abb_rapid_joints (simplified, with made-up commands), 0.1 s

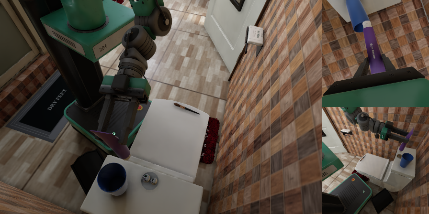R joints 3 24 23 113 66 -20 -110, 513 -322 972, 40 -88 -24, 91 38 15, 45. Torso joints 512. Camera 697 -411 1352, -31 48 -82, 81 58 3
MoveAbsJ [3.4,23.7,22.7,112.7,65.8,-19.8,-109.8], v10, fine, tool0;
g_MoveTo 45.1;
Set_torso [512.3];

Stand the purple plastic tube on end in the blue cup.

MoveAbsJ [11.7,23.3,20.9,113.6,58.1,-31.1,-124.1], v400, fine, tool0;
g_MoveTo 40.6;
